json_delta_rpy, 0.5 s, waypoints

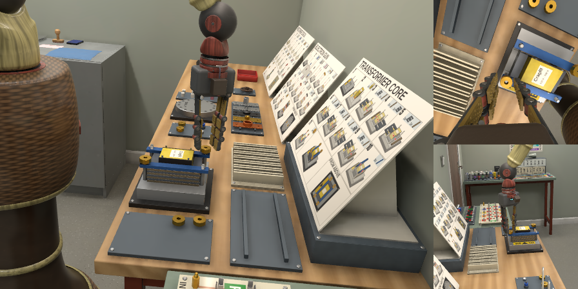R 467 -342 110, -1 0 -100, -100 0 1, 32. Base. Camera 113 -1156 498, 39 83 -41, 92 -39 9

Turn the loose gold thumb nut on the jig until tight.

{"arm": {"position": {"x": 0.4, "y": 0.5, "z": 0.3}, "rotation": {"roll": 0.3, "pitch": -0.5, "yaw": 67.3}}, "base": {"forward": 0.2, "left": 0.1, "turn_left": 0.0}}
